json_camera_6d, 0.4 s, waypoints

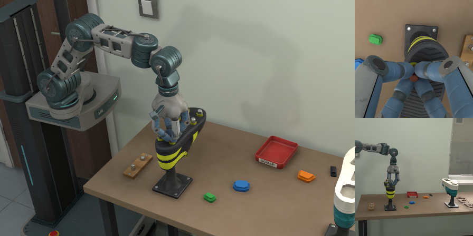R -16 55 1590, 6 83 56, -32 -51 80, 7, tips 0 -13 156, 14 0 157, 0 12 157, -12 0 157. Base. Camera 1157, -5 -83 -56
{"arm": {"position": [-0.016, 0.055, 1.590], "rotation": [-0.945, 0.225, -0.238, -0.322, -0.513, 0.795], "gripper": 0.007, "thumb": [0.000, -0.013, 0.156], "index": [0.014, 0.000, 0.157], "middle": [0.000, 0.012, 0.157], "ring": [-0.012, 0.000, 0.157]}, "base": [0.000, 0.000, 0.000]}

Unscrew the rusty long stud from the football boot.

{"arm": {"position": [-0.018, 0.055, 1.591], "rotation": [-0.856, 0.328, -0.401, -0.515, -0.454, 0.727], "gripper": 0.014, "thumb": [0.000, -0.018, 0.156], "index": [0.018, 0.000, 0.157], "middle": [0.000, 0.017, 0.157], "ring": [-0.016, 0.000, 0.156]}, "base": [0.000, 0.000, 0.000]}
